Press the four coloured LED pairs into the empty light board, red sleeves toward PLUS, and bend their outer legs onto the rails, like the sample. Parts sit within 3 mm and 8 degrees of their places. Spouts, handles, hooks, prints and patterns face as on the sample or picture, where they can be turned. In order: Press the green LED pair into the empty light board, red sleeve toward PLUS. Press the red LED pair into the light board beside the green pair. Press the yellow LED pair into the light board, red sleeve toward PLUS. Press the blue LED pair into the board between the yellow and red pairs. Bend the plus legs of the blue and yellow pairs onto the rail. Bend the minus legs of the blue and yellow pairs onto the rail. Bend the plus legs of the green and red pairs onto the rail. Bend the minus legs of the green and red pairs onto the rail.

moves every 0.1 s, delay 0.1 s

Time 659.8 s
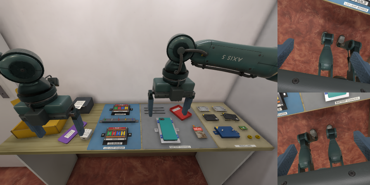C531 R525565321499600500600501507110e597521299 L441571303500600499600500506110e388495255

hold
B500501500
B502505499
B504510499
B505515499
B506520498
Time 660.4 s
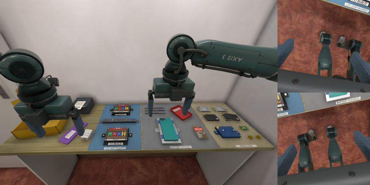C531 R525565321499600500600501507110e596521299 L441571303500600499600500506110e388495255

B508524497
B510527497
B511530497
B511533496
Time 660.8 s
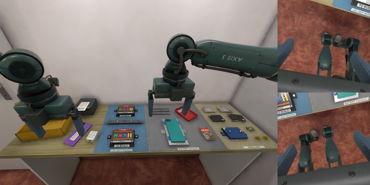C531 R525565321499600500600501507110e597521299 L441571303500600499600500506110e388495255

B511535496
B512536496
B513536496
B513536496
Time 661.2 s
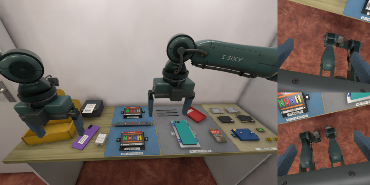C531 R525565321500600500600500507110e597521299 L441571303500600499600500506110e388495255

B512535497
B511533497
B510531497
B510528497
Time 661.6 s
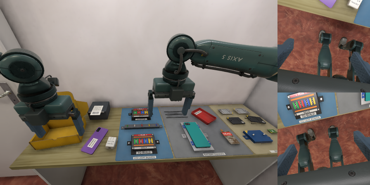C531 R525565321500600500600500507110e597521299 L441571303500600499600500506110e388495255

B509525497
B507521497
B506517498
B504512499
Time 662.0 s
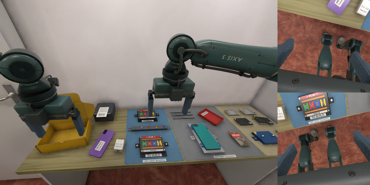C531 R525565321500600500600500507110e597521299 L441571303500600499600500506110e388495254

B502507499
hold
hold
hold
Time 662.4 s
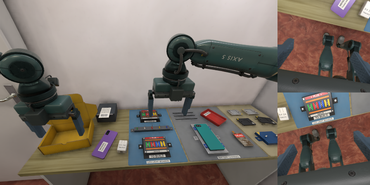C531 R525565321500600500600500507110e597521299 L441571303500600499600500506110e388495255

hold
R499501501500500500460
R498505504500500500460
R497512509500500500460
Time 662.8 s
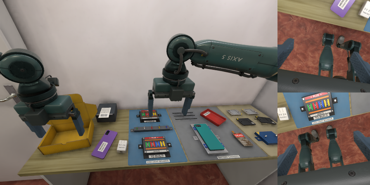C531 R525565321500600500600501507106e597521299 L441571303500600499600500506110e388495255

R494521517500500500460
R491528524500500500460
R489533528500500500460
R489536529501500500460
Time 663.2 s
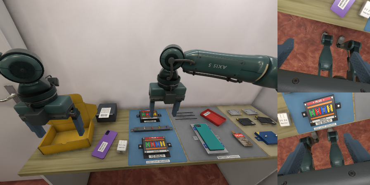C531 R522573328500600500600500507070e593525303 L441571303500600499600500506110e388495255

R489537530501500500463
R489537530
R489537530
R489535529
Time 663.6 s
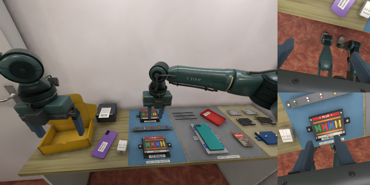C531 R517589341500600500600500507034e585533308 L441571303500600499600500506110e388495255

R490530525501500499500
R492524520
R495517514
R497510509
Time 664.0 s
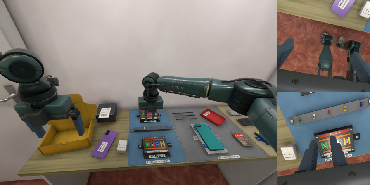C531 R512603352500600500600500507024e576541311 L441571303500600499600500506110e388495254

R498505505
hold
hold
hold
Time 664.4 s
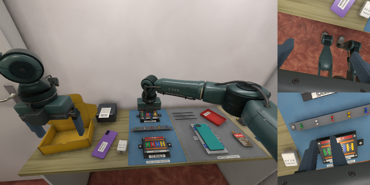C531 R512606354500600500600500507024e573542312 L441571303500600499600500506110e388495254

R495503501
R488507503
R478513505
R472517507
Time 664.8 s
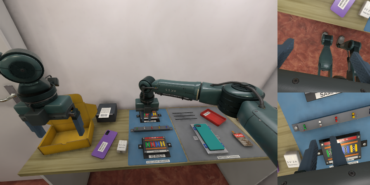C531 R508608355500600500600500506024e571543312 L441571303500600499600500506110e388495255

R473519506499499501500
R478518505
R486515503
R494511502
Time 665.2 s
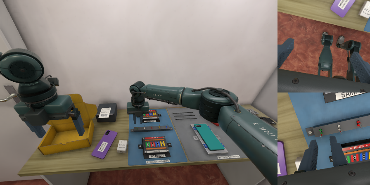C531 R497616357499600499600501507024e558548313 L441571303500600499600500506110e388495254

R499506501
hold
hold
hold
R500508501
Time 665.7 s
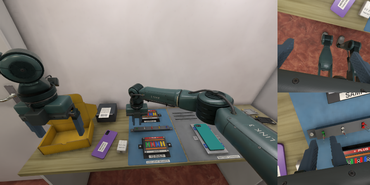C531 R496618358499600499600501507024e556550313 L441571303500600499600500506110e388495255

R500516501501500500500
R499518500
R500513500
R500508500
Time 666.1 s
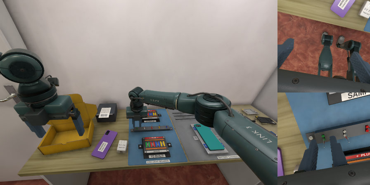C531 R496624358499600500600501507024e555553313 L441571303500600499600500506110e388495254

hold
hold
hold
R500499500500500499476
hold
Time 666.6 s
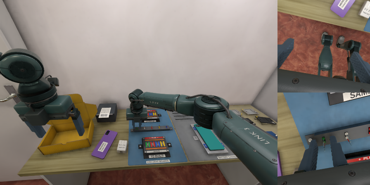C531 R496626358499600500600501507024e555554313 L441571303500600499600500506110e388495255

hold
hold
hold
hold
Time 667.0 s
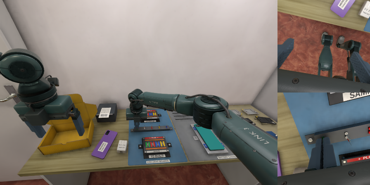C531 R496625358500600500600500507001e554554313 L441571303500600499600500506110e388495255

hold
hold
R500496500
R500489500
R500482500500504500500
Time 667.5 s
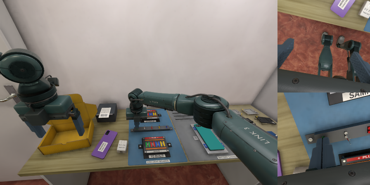C531 R496624358500600500600500507000e554554313 L441571303500600499600500506110e388495254

R501478498500510501500e507485502
R503482494500519500500
R505491491500531500500
R507498489500541500500
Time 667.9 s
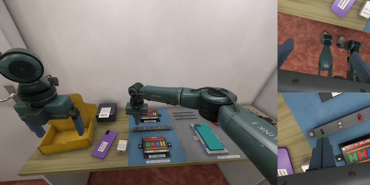C531 R497616356500600500599500485000e557548313 L441571303500600499600500506110e388495254

R507500487501546500500
R507500487501547500500
R508500487500548501500
R508501487500548501500
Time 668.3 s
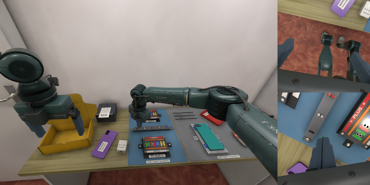C531 R500616351500600501566500425000e563546313 L441571303500600499600500506110e388495254

R507501487500548500500
R507500487500548500500
R507500487500548500500
R508500487500549500500e511496498
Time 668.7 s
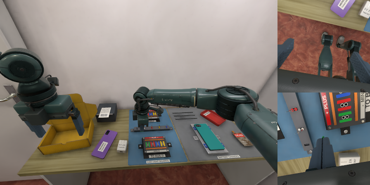C531 R504616345500600501499501400000e569546313 L441571303500600499600500506110e388495254

R508500487500548500500e511495498
R507500487500548501500e511496498
R507500486500548501500
R507499487501547500500
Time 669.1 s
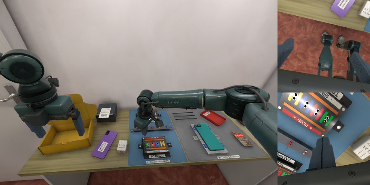C531 R507616339500600500433500426000e575545312 L441572303500600499600500506110e388495255

R507500488500546500500
R506504490500539500500
R505509492500530500500
R503513494500520500500
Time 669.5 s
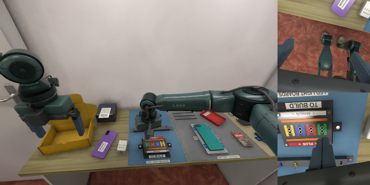C531 R510617334500600500402500480000e579545310 L441572303500600499600500506110e388495255

R501513497500510500500
R500510499
hold
R500501500500500500500
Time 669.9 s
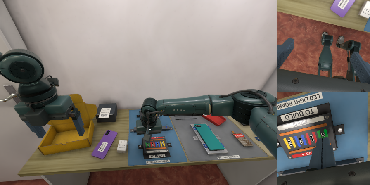C531 R511622333500600500400500493000e580547310 L441572303500600499600500506110e388495255

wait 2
R500501500
R501503500
R501505500
R500505500
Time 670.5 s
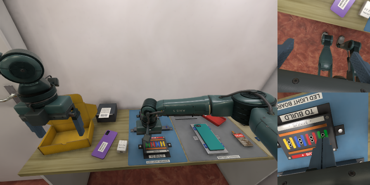C531 R511623333500600500400500493000e580548310 L441572303500600499600500506110e388495255

R500504500500499500500
R500503499
R500503499
R500505499
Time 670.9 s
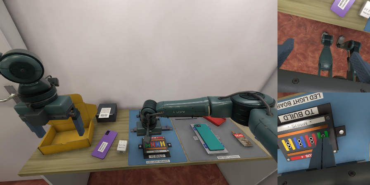C531 R511624333500600500400500493000e580549310 L441572303500600499600500506110e388495255

R501507499
R501509499
R501509499
R502508499
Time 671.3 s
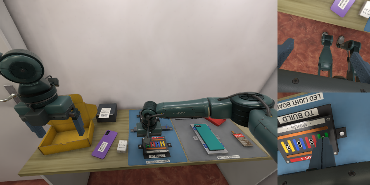C531 R511626333500600500400500493000e580550310 L441572303500600499600500506110e388495255

R502510498
R502512498
R503515497
R503517497
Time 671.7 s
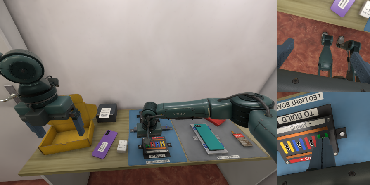C531 R511626333499600501400500493000e580550310 L441572303500600499600500506110e388495255

R500501500
hold
R500501500500500500500
hold
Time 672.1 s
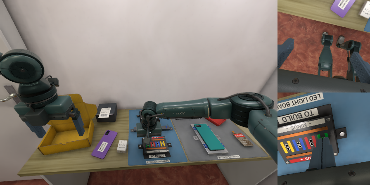C531 R511626333500600500400500493000e580550310 L441572303500600499600500506110e388495254

hold
hold
R501501500500500500514
hold
hold
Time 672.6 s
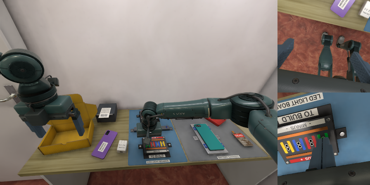C531 R511626333500600500400500493002e580550310 L441571303500600499600500506110e388495255

R500499500
hold
hold
R500500500
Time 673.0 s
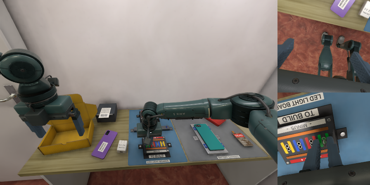C531 R511626333500600500400500493014e580550310 L441572303500600499600500506110e388495255

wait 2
R500493500
R501485502
R502482509
R505483517499500500510
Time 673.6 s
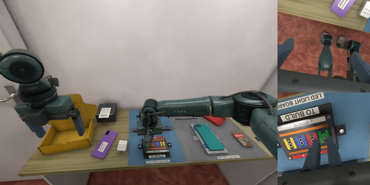C531 R511622334500600500400500492014e581548310 L441572303500600499600500506110e388495255

R509489530
R512496540
R512501542
R511503540
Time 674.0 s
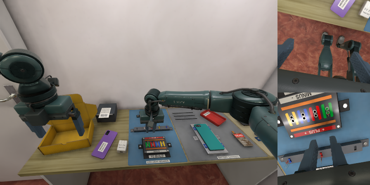C531 R515618348500600499400500493024e579547310 L441572303500600499600500506110e388495255

R509510530
R506517519501501499500
R503517509
R500512503
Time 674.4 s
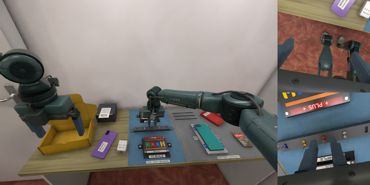C531 R519623359500600500400500493024e574550311 L441572303500600499600500506110e388495255

R500507501
hold
R500500500
hold
R500500500500500500476
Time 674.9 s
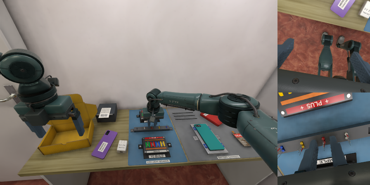C531 R518626360500600500400500493024e573552311 L441572303500600499600500506110e388495255

hold
hold
hold
hold
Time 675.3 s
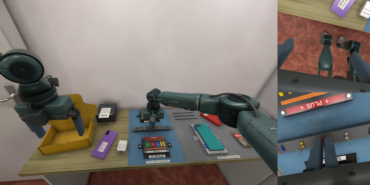C531 R519626360500600500400500493002e573552311 L441572303500600499600500506110e388495255

hold
R500498500
R500492500
R500486499
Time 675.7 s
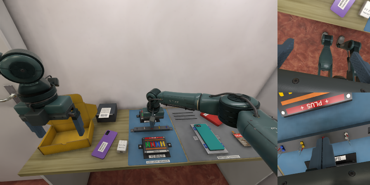C531 R519625360501600500400501493000e573552311 L441572303500600499600500506110e388495255

R500480494
R500479486
R498486474500500501500
R498495463
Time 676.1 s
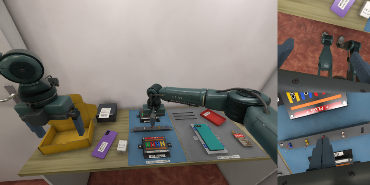C531 R518617355500600500400500493000e576547311 L441572303500600499600500506110e388495255

R498499457
R497502459499499500500e515494495
R498509467e510500496
R499514478e507506497
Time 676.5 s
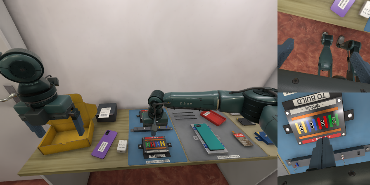C531 R517617338500600500400500492000e585545309 L441571303500600499600500506110e388495255

R499515489500500501500e502505499
R499513496e499507500
R499506500e499504500
R500503500
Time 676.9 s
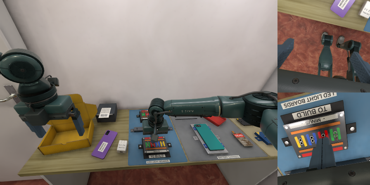C531 R517623333499600500400499493000e586548308 L441572303500600499600500506110e388495255

hold
hold
hold
R500502500500500499500
R500504500
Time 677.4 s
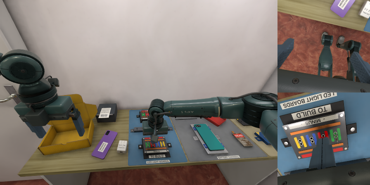C531 R517623333499600500400499492000e586548308 L441572303500600499600500506110e388495255

R500504500
R500503500
R500503500
R500504500
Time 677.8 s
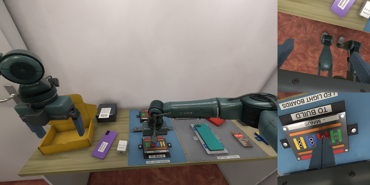C531 R517625333500600500400500492000e585549308 L441572303500600499600500506110e388495255

R501505500
R501506499
R501508499
R502509498
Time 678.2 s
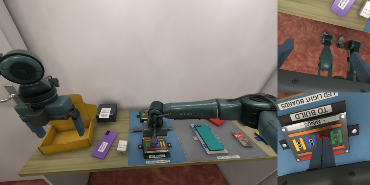C531 R517626333499600500400500492000e586550308 L441572303500600499600500506110e388495255

R502508498499500499500
R502510497
R502513497
R503515497
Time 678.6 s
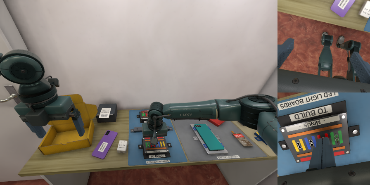C531 R517627334500600501400500492000e585550308 L441572303500600499600500506110e388495255

R500501501500500500500
R501501500
hold
hold
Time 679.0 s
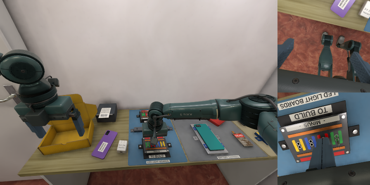C531 R517627333500600501400500492000e585550308 L441572303500600499600500506110e388495255

hold
hold
R500501500499500500514
R501500499499500499500
hold
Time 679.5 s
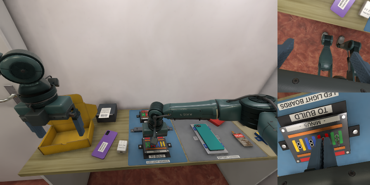C531 R517627333500600500400500493008e585550308 L441572303500600499600500506110e388495255

hold
hold
hold
R500492500
R500485502
